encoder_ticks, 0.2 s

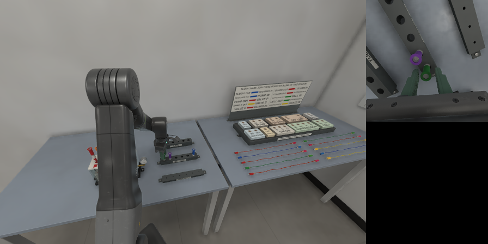R joints 39 42 89 0 49 -77, 400 -357 64, 0 0 -100, -61 79 0, 32. Torso joints 431. Base. Camera -103 -61 691, 62 -55 -56, -67 -74 0
2490,2526,3065,2050,2600,1176,32,431,0,0,2048

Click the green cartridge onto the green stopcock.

2490,2526,3064,2050,2601,1175,0,431,0,0,2048
